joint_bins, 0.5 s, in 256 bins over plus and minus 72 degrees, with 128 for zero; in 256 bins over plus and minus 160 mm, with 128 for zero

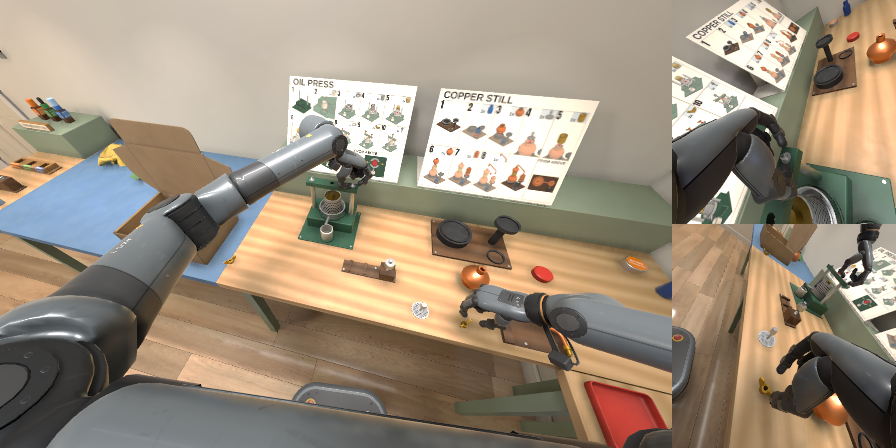R joints 45 111 -90 136 102 -11 -39, 358 -321 59, 1 -1 -100, 60 80 0, 15, tips 17 24 124, 25 68 125, 6 44 75, -13 40 67. L joints 61 32 -49 75 72 -61 -12, 689 19 180, 0 -1 -100, -55 84 -1, 14, tips 17 -25 107, 26 -66 109, 6 -44 74, -13 -40 66. Torso joints 694. Base. Camera 127 9 645, 65 8 -76, 12 -99 0

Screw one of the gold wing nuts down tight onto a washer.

128 128 128 128 128 128 128 40 128 128 128 128 128 128 128 128 128 128 128 128 129 129 129 129 129 126 129 36 128 128 128 128 127 128 128 128 129 128 128 128 128 128 128 128
